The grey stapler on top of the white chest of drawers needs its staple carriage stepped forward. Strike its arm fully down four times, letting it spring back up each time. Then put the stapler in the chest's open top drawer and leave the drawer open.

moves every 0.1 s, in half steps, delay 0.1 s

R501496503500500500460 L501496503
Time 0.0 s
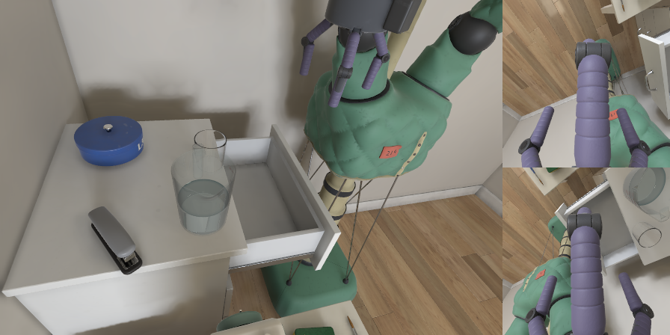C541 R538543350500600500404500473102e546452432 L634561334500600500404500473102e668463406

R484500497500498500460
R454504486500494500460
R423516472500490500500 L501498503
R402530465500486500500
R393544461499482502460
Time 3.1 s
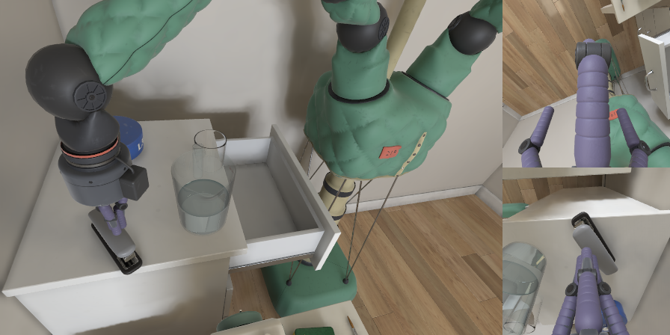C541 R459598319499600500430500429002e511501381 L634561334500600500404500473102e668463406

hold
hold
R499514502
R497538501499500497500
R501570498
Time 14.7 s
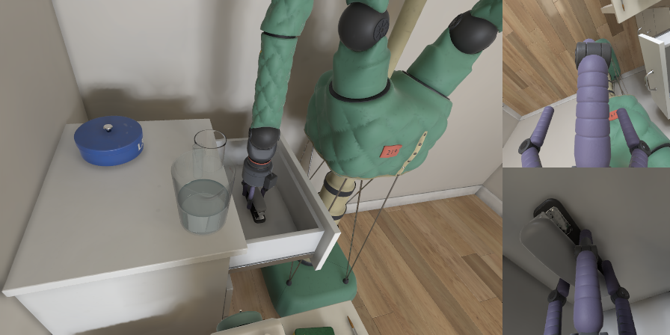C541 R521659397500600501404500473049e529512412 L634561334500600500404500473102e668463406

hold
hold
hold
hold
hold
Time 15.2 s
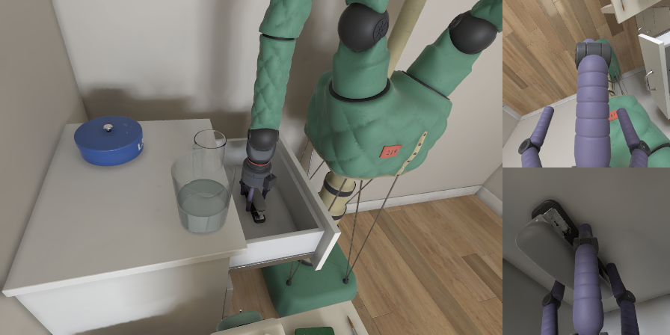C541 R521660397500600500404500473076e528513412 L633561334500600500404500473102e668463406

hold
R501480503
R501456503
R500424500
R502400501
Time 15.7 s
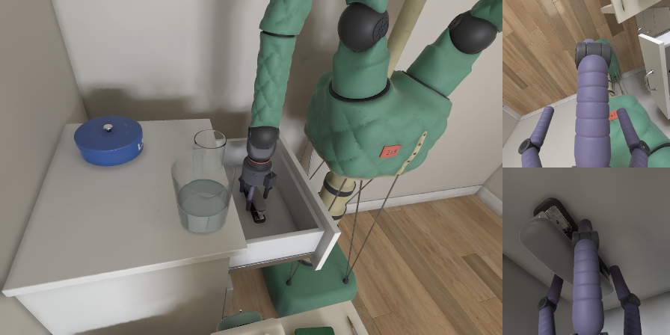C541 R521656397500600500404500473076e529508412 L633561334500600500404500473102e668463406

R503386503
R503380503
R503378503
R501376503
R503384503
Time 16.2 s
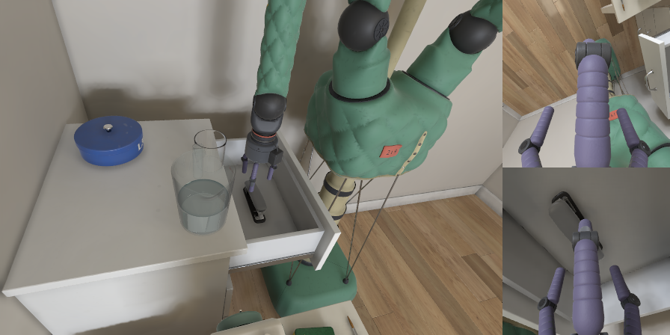C541 R521633397499600499404499473076e530484415 L634561334500600500404500473102e668463406

R503396503
R505422504
R503452503
hold
hold
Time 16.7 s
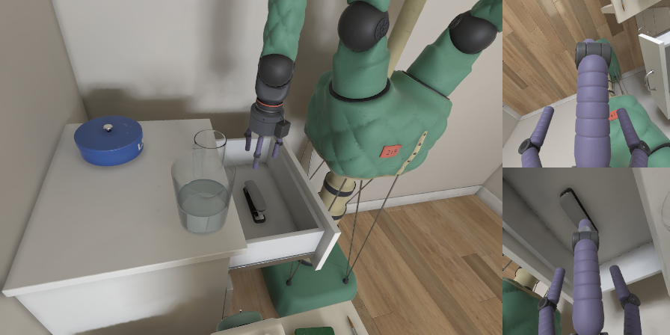C541 R521616397500600500404500473076e531470417 L634561334500600500404500473102e668463406

hold
hold
hold
hold
hold
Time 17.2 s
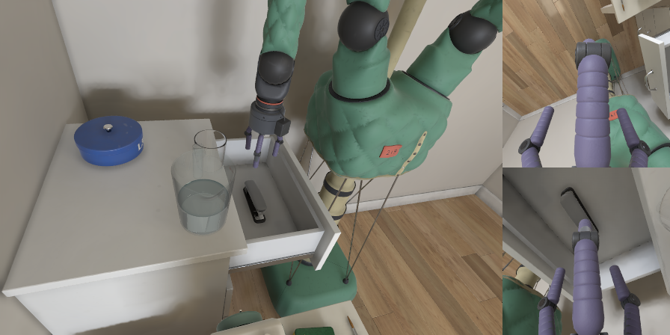C541 R521615397500600500404500473076e531470416 L634561334500600500404500473102e668463406

hold
hold
hold
hold
hold
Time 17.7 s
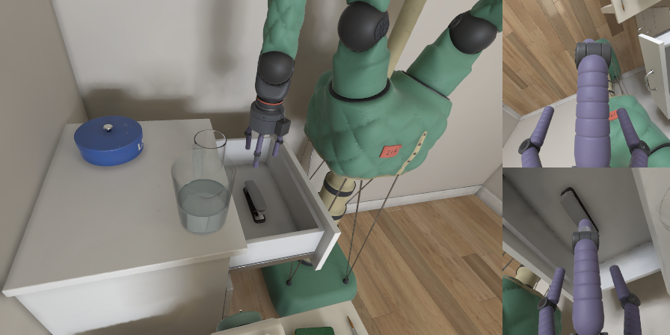C541 R521615397500600500404500473076e531470416 L634561334500600500404500473102e668463406

hold
hold
hold
hold
hold
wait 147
done
